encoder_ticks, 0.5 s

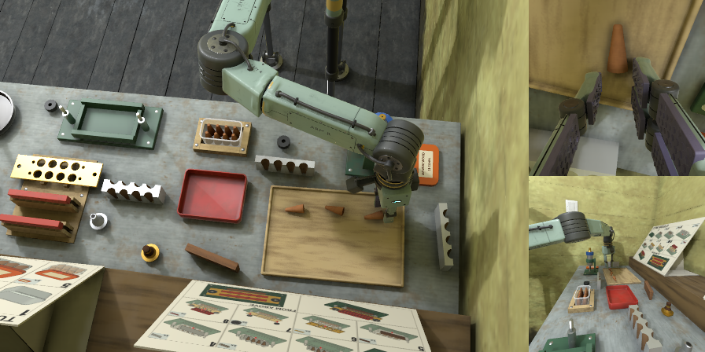R joints 7 106 -91 81 103 -87 -33, 722 346 45, 8 6 -99, -95 -30 -10, 26. Torso joints 534. Camera 1135 264 1130, -37 -15 -92, -21 97 -8
2125,3257,1008,2973,3215,1062,1676,26,534

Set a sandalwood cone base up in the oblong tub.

2125,3251,989,2980,3212,1084,1678,26,534
